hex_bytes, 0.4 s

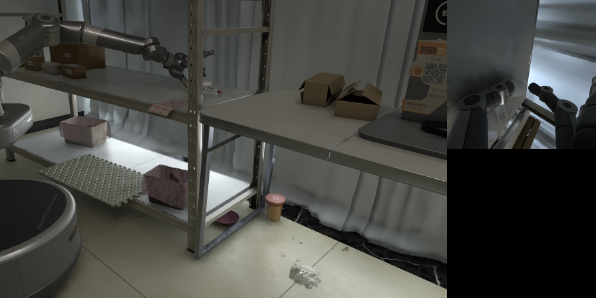R -96 314 1713, 71 50 49, 30 -85 43, 26, tips 0 -26 176, 30 124 157, 0 24 178, -30 124 157. Camera 957, 1 36 93, 100 -3 0

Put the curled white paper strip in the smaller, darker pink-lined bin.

7DF814842800800800D41800800800800800800800800800800800800
